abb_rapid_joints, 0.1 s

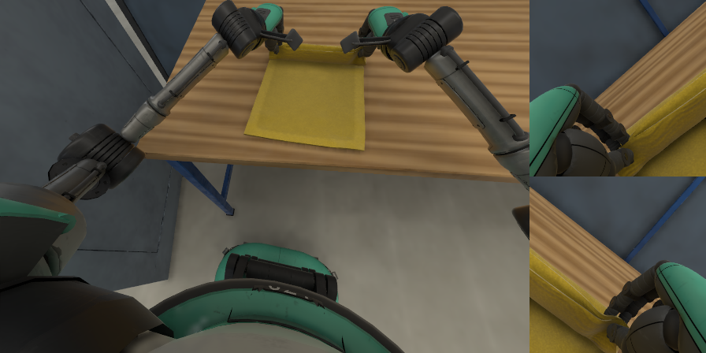R joints 65 35 -49 99 14 -56 47, 708 -113 53, 48 6 -87, 87 12 49, 2, tips 13 42 122, 22 58 126, 4 59 127, -13 49 122, -28 51 110. L joints 62 32 -45 98 14 -57 42, 708 106 51, 47 -7 -88, -87 14 -48, 2, tips 16 -38 124, 21 -55 127, 5 -54 127, -13 -47 122, -27 -49 110. Torso joints 136. Base. Head 12 50. Camera 186 16 347, 40 13 -91, 20 -98 -6
T_ROB_R: MoveAbsJ [65.0,34.9,-49.1,99.1,14.3,-56.5,46.9], vmax, fine, tool0;
T_ROB_R: g_MoveTo 1.8;
T_ROB_R: Set_thumb [12.5,41.6,122.4];
T_ROB_R: Set_index [22.0,57.9,126.5];
T_ROB_R: Set_middle [4.0,58.9,127.1];
T_ROB_R: Set_ring [-12.7,49.3,121.7];
T_ROB_R: Set_little [-27.7,50.6,109.5];
T_ROB_L: MoveAbsJ [62.3,31.8,-44.9,98.4,14.4,-56.8,41.7], vmax, fine, tool0;
T_ROB_L: g_MoveTo 1.7;
T_ROB_L: Set_thumb [16.5,-38.0,123.9];
T_ROB_L: Set_index [20.9,-55.4,126.8];
T_ROB_L: Set_middle [5.5,-54.1,126.9];
T_ROB_L: Set_ring [-12.9,-46.9,121.7];
T_ROB_L: Set_little [-27.1,-48.8,109.6];
Set_torso [136.2];
Set_base [0.0,0.0,0.0];
Set_head [12.0,50.1];

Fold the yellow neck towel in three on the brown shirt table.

T_ROB_R: MoveAbsJ [59.5,36.1,-48.3,101.9,4.9,-51.1,52.1], vmax, fine, tool0;
T_ROB_R: g_MoveTo 0.0;
T_ROB_R: Set_thumb [21.0,77.8,100.7];
T_ROB_R: Set_index [19.0,30.6,113.4];
T_ROB_R: Set_middle [5.0,41.6,118.9];
T_ROB_R: Set_ring [-12.7,48.6,121.1];
T_ROB_R: Set_little [-27.6,50.1,109.5];
T_ROB_L: MoveAbsJ [56.5,33.2,-44.1,101.3,5.7,-50.3,46.4], vmax, fine, tool0;
T_ROB_L: g_MoveTo 0.0;
T_ROB_L: Set_thumb [21.1,-78.6,100.2];
T_ROB_L: Set_index [18.9,-27.5,113.2];
T_ROB_L: Set_middle [4.9,-38.7,118.3];
T_ROB_L: Set_ring [-12.9,-46.8,121.7];
T_ROB_L: Set_little [-27.0,-48.7,109.5];
